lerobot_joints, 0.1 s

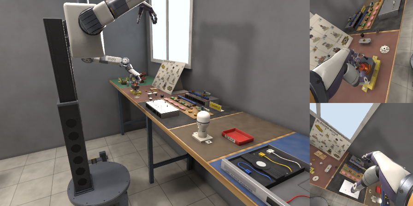R joints 117 13 -78 104 -97 102 -90, 449 47 1373, 0 0 -100, 100 0 0, 96, tips 15 -12 123, 21 106 124, 4 106 125, -13 107 122, -28 104 102. L joints -4 55 -13 98 81 -52 -40, 433 339 886, -6 -8 -99, -72 70 -1, 17, tips 17 -24 107, 17 -70 107, 6 -44 70, -10 -41 61, -22 -40 55. Torso joints 846. Camera -48 -1210 1237, 38 87 -31, 91 -40 -3
{"right_j1.pos": 117.5, "right_j2.pos": 12.9, "right_j3.pos": -78.0, "right_j4.pos": 104.4, "right_j5.pos": -96.7, "right_j6.pos": 101.8, "right_j7.pos": -90.1, "right_grip.pos": 100, "right_thumb_x.pos": 14.9, "right_thumb_y.pos": -12.0, "right_thumb_z.pos": 123.1, "right_index_x.pos": 21.1, "right_index_y.pos": 105.6, "right_index_z.pos": 124.2, "right_middle_x.pos": 3.9, "right_middle_y.pos": 106.3, "right_middle_z.pos": 125.3, "right_ring_x.pos": -12.6, "right_ring_y.pos": 106.7, "right_ring_z.pos": 121.6, "right_little_x.pos": -28.1, "right_little_y.pos": 104.3, "right_little_z.pos": 102.2, "left_j1.pos": -4.3, "left_j2.pos": 54.9, "left_j3.pos": -13.2, "left_j4.pos": 98.0, "left_j5.pos": 80.9, "left_j6.pos": -51.6, "left_j7.pos": -40.4, "left_grip.pos": 18, "left_thumb_x.pos": 16.9, "left_thumb_y.pos": -24.1, "left_thumb_z.pos": 106.7, "left_index_x.pos": 17.5, "left_index_y.pos": -69.5, "left_index_z.pos": 107.4, "left_middle_x.pos": 6.4, "left_middle_y.pos": -43.6, "left_middle_z.pos": 69.9, "left_ring_x.pos": -10.2, "left_ring_y.pos": -41.3, "left_ring_z.pos": 61.3, "left_little_x.pos": -22.1, "left_little_y.pos": -40.4, "left_little_z.pos": 55.5, "t1.pos": 846.1}

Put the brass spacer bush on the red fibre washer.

{"right_j1.pos": 117.5, "right_j2.pos": 12.9, "right_j3.pos": -78.0, "right_j4.pos": 104.4, "right_j5.pos": -96.7, "right_j6.pos": 101.8, "right_j7.pos": -90.1, "right_grip.pos": 100, "right_thumb_x.pos": 14.9, "right_thumb_y.pos": -12.0, "right_thumb_z.pos": 123.1, "right_index_x.pos": 21.1, "right_index_y.pos": 105.6, "right_index_z.pos": 124.3, "right_middle_x.pos": 3.9, "right_middle_y.pos": 106.3, "right_middle_z.pos": 125.3, "right_ring_x.pos": -12.6, "right_ring_y.pos": 106.7, "right_ring_z.pos": 121.6, "right_little_x.pos": -28.1, "right_little_y.pos": 104.3, "right_little_z.pos": 102.2, "left_j1.pos": -4.3, "left_j2.pos": 54.9, "left_j3.pos": -13.2, "left_j4.pos": 98.0, "left_j5.pos": 80.8, "left_j6.pos": -51.6, "left_j7.pos": -40.4, "left_grip.pos": 18, "left_thumb_x.pos": 16.8, "left_thumb_y.pos": -24.3, "left_thumb_z.pos": 106.7, "left_index_x.pos": 17.3, "left_index_y.pos": -70.2, "left_index_z.pos": 107.3, "left_middle_x.pos": 6.4, "left_middle_y.pos": -43.9, "left_middle_z.pos": 73.8, "left_ring_x.pos": -10.2, "left_ring_y.pos": -41.7, "left_ring_z.pos": 63.5, "left_little_x.pos": -22.0, "left_little_y.pos": -40.5, "left_little_z.pos": 57.1, "t1.pos": 846.1}
